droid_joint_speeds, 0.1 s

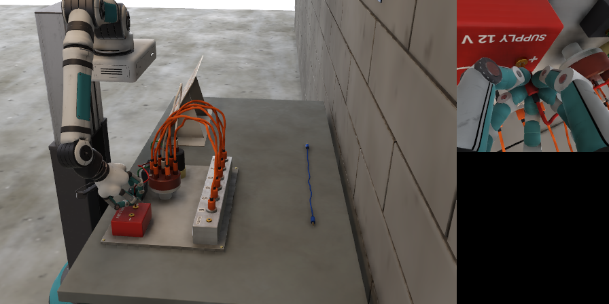R joints 83 68 80 32 66 -156, 237 -464 90, 42 50 -76, 47 60 65, 12, tips 0 -18 145, 11 -4 146, 8 9 144, -8 9 143, -11 -3 146. Torso joints 867. Base. Camera 625 -1708 832, -8 90 -42, 100 9 0

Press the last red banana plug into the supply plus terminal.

[-0.01, 0.04, -0.02, 0.01, -0.02, -0.01, 0.93, 0.000, 0.000, 0.000, 0.000, 0.000, 0.000, 0.000, 0.000, 0.000, 0.000, 0.000, 0.000, 0.000, 0.000, 0.000, 0.000, 0.000, 0.000, 0.00]
